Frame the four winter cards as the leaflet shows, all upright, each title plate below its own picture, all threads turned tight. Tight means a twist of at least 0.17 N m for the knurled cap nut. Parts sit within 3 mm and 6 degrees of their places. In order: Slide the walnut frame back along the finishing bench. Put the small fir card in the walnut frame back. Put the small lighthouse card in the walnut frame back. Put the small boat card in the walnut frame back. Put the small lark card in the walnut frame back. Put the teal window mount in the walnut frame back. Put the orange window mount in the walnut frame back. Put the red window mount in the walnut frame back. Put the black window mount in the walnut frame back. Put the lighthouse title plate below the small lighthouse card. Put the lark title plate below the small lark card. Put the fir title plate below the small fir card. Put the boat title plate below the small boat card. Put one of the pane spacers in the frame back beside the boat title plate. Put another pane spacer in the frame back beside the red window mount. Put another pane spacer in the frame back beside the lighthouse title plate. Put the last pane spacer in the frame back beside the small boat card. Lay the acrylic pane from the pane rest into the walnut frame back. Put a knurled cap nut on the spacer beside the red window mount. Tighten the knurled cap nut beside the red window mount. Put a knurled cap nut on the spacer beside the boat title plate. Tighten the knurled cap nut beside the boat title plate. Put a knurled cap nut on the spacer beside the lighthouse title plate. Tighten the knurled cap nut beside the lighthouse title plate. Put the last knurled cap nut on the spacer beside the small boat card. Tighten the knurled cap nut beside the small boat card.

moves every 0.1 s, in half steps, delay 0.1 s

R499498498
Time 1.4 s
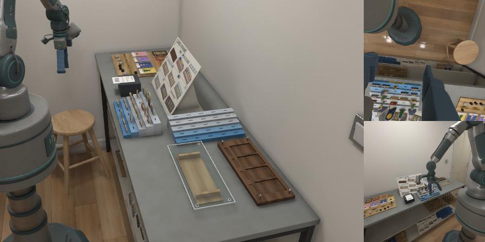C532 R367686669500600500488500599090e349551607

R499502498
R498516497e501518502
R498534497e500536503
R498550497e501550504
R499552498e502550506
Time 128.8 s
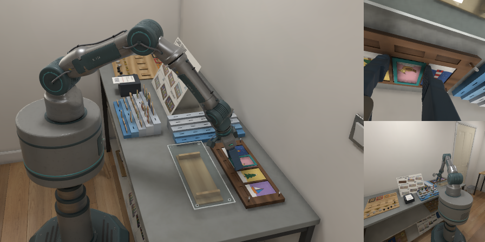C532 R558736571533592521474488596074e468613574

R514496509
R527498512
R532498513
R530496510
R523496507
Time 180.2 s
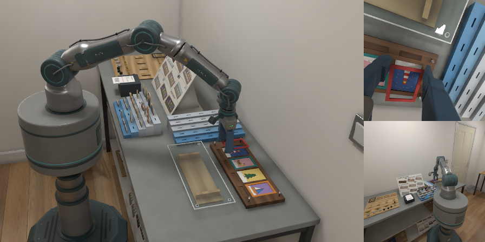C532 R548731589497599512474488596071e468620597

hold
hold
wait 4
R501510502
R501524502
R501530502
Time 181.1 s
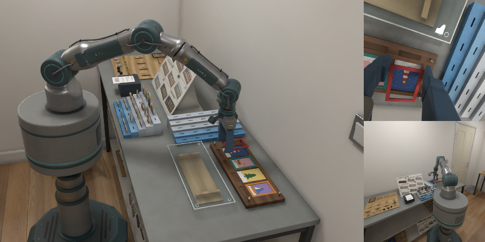C532 R548731589497599512474488596071e468620598

R498522501
R498512501499498498500
R497508502
R497504502
hold
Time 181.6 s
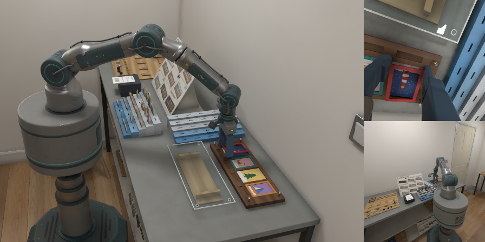C532 R548737589497599511473488595071e470624597

R498498501
hold
hold
R498496501500500500503
hold
hold
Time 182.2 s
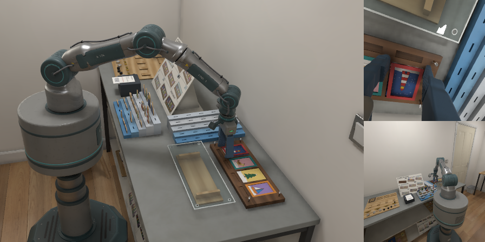C532 R548737589497599511473488595074e470624597

hold
R504498505
R516498508
R527498512
R534496512
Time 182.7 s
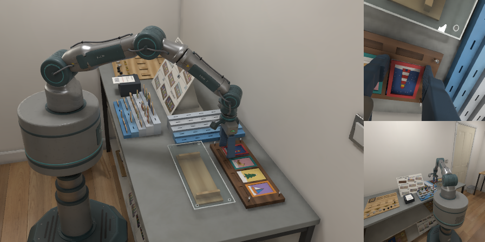C532 R551738590497599512473488595074e471626598

R532496513
R527496509
R519498508
R512498506
R508498504
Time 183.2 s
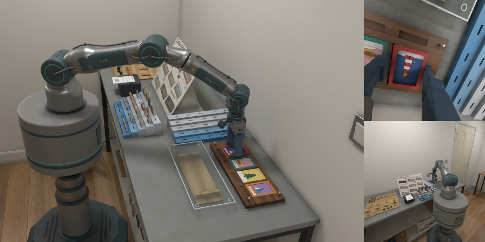C532 R558738592496599511473488595074e474634599

R506496498
R506496495
R507496492
R505488496
R502472499
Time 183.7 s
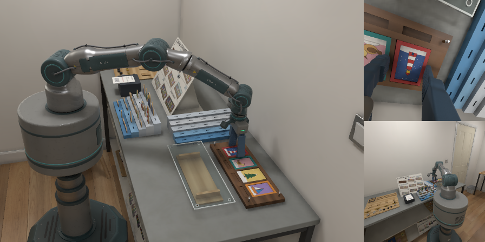C532 R560737591497599511473488595074e475638599

R497460502
R497458502
R497468502
R498478501
R497486502
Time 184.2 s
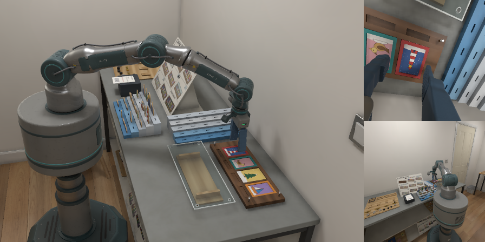C532 R561730591497599511473488595074e474634599

hold
R496496501
hold
hold
R487480512
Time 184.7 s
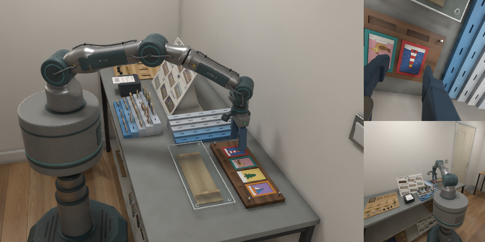C532 R561729591497599511473488595074e473634599

R475458529
R453434554
R435424572
R420424586
R412432589
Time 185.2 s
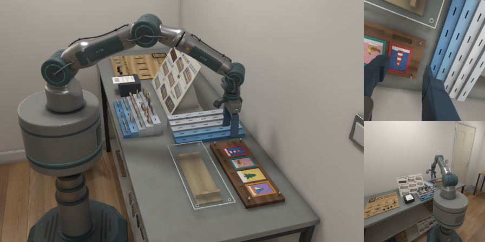C532 R551716602497599511473488596074e467616604

R406440592
R405442593
R405444593
R403448591
R403450594
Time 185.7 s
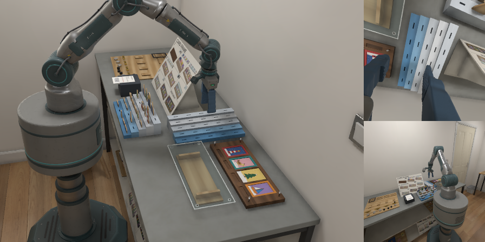C532 R528702625498599511473489596074e449591615

R406452597
R413456604
R417464609
R426478617
R434492618
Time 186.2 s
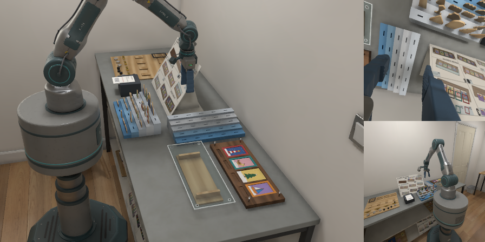C532 R505692650498599511473489596074e431576626

R449510604
R462522582
R476528554
R484524532
R491516517
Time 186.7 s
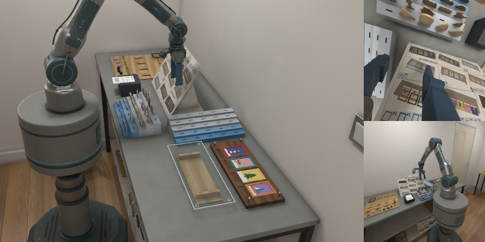C532 R495697671497599511473489596074e426575635

R493510510
R496506505
hold
hold
hold
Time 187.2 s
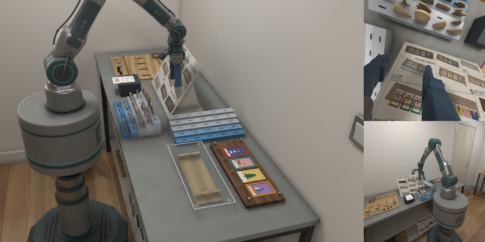C532 R494699673497599512473488595074e427576637

hold
hold
R499498496
hold
R499498496
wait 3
B500503500
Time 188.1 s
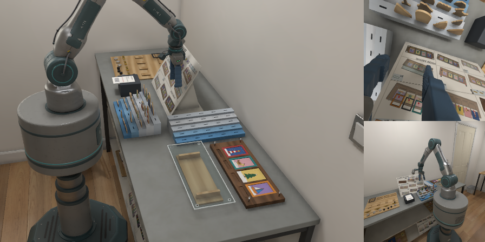C532 R494699673497599512473488595074e427576636

B498513500
B496528500
B493542500
B492553500
R497498502 B491561500
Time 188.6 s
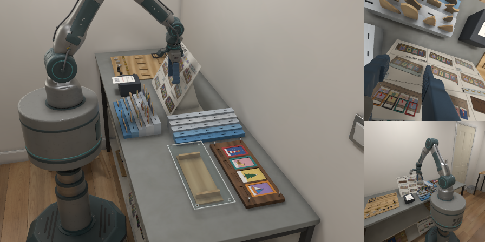C532 R491699685497599512473488595074e424576646

B491565500
B490564500
B491558500
B492549501
B495538501
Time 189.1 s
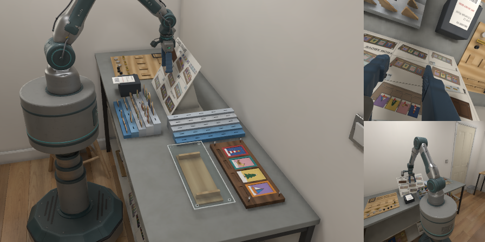C532 R482699715497599511473488595074e416576675

B497524500
hold
hold
hold
hold
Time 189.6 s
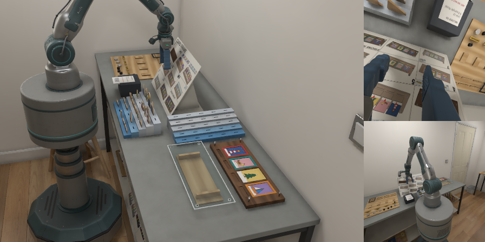C532 R480699722497599512473488595074e413576686

hold
hold
hold
R494484515
R486474538500500497503
R474476575502502493500
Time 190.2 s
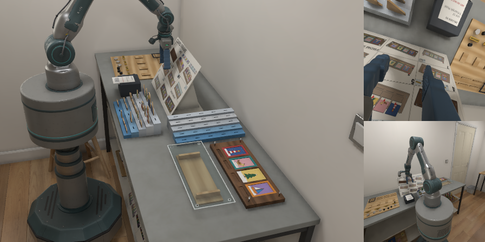C532 R480698723497599512473488595074e412576686

R466492604504502489500
R461510623508504487500
R461522627508504484500
R463528626509504483500
R467530625509504483500
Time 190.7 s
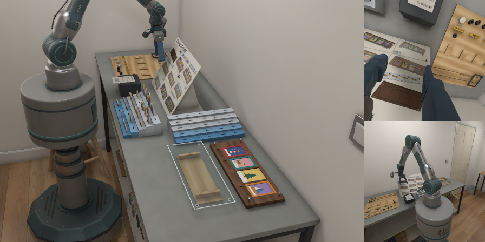C532 R472698749506599515474487596077e407576696

R471530627511504482500
R475528629510504480500
R479524631510504480500
R483522633510504480500
R489520634510504480500
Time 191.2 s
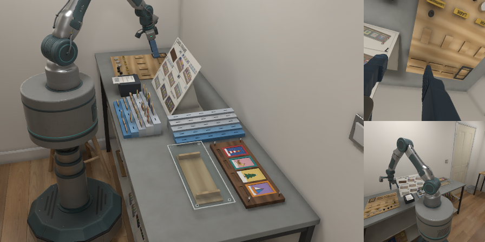C532 R465706781522595521475485596077e404582713

R491520633509504483500
R492520634508504484500
R493522633506504485500
R493524633508502487500
R494528630506502488500
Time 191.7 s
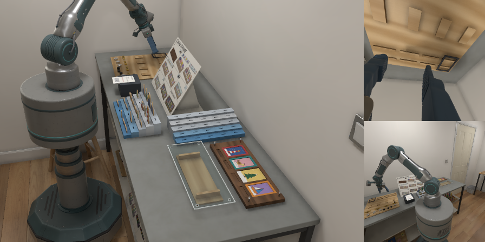C532 R462711816536590525476483596077e402596733

R494534628506502488500
R495540622504502489500
R495544599504502492500
R497542575504500495500
R498534547505500496500
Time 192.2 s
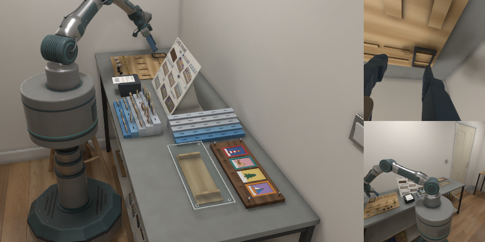C532 R460721847543586526477483596077e400621751

R501524527
R501516514
R500510510
hold
hold
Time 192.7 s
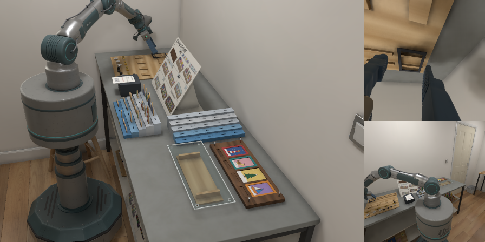C532 R460728855545585527477481595077e399633756

hold
hold
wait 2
R498512497
R496526498
R496532498500498500500
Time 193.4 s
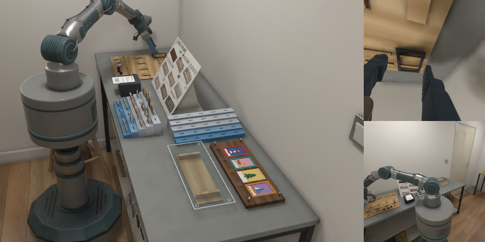C532 R460729855545585528477481595077e400633756

R497522500
R498518497
R499516496
R499510496
R499504496
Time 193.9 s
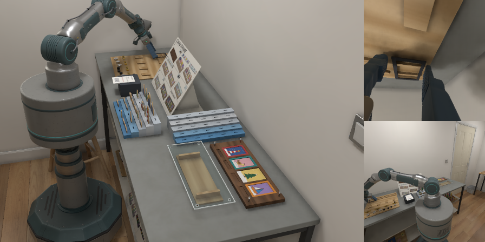C532 R460736855544585528476481595077e400638757

hold
hold
R499496496500500500492
hold
hold
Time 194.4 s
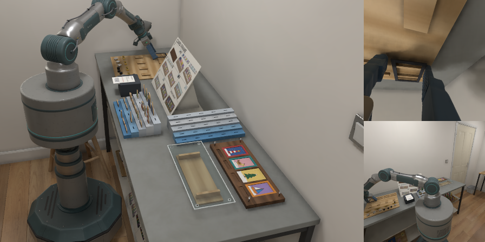C532 R460737855544585528476481595077e400638757

hold
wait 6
R496496498
hold
hold
hold
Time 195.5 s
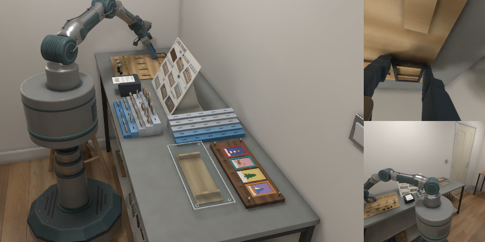C532 R460737855544585528476481595071e400638757

R499480498
R499464498
R498456497
R498466494
R498476497
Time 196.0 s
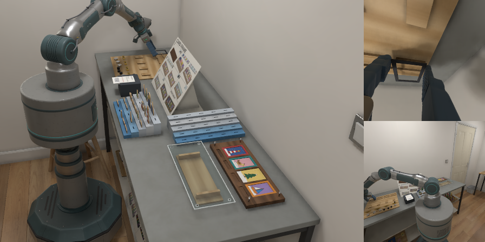C532 R460731855544585528476481595071e400635757

R499484498
R499490498
hold
hold
hold
B500497500
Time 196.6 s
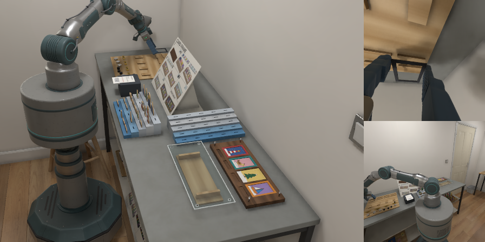C532 R460729855544585528476481595071e400633756

B502486500
B504471500
R500492493502500499500 B505457500
R500492493 B506446500
B507439501
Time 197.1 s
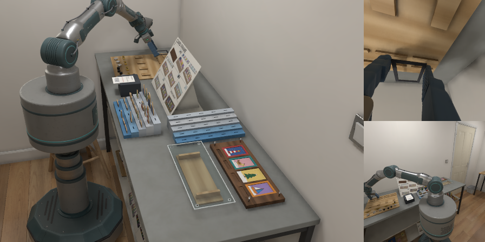C532 R463728843545585528476481595071e402632746

R498498497 B508437501
B508441500
B507448500
B505460500
B503474500
